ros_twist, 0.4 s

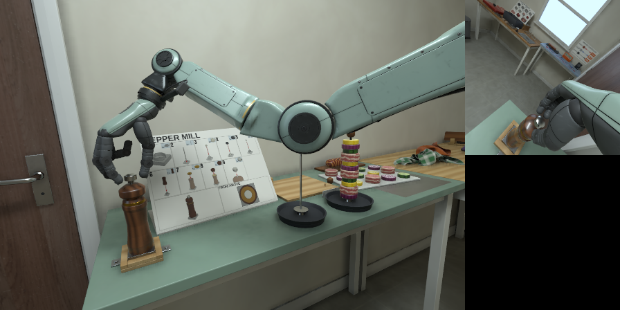R 810 134 205, 0 0 -100, 57 82 0, 34, tips 20 30 149, 31 83 150, 8 83 150, -13 49 80. Base. Camera 404 488 325, 40 -90 -19, -92 -39 -6

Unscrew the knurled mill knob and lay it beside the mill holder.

twist: {linear: {x: -0.001, y: -0.001, z: 0.001}, angular: {x: -0.01, y: 0.01, z: -1.45}}
gripper: {position: 0.034}
thumb: {thumb_x: 0.000, thumb_y: 0.000, thumb_z: 0.000}
index: {index_x: 0.000, index_y: 0.000, index_z: 0.000}
middle: {middle_x: 0.000, middle_y: 0.000, middle_z: 0.000}
ring: {ring_x: 0.000, ring_y: 0.000, ring_z: 0.000}
cmd_vel: {linear: {x: 0.000, y: 0.000}, angular: {z: 0.000}}
